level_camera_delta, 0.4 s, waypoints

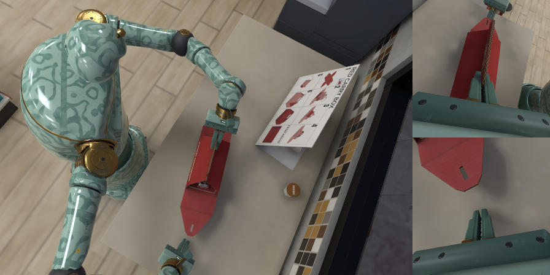R 49 1154 -23, 32 75 58, 87 0 -49, 4. L 140 981 307, -17 73 -66, -97 0 25, 4. Base. Camera 1180, 11 94 32, 99 -11 0

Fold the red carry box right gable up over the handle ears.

R505500508500500500503 L500503499499500500496 B500500500
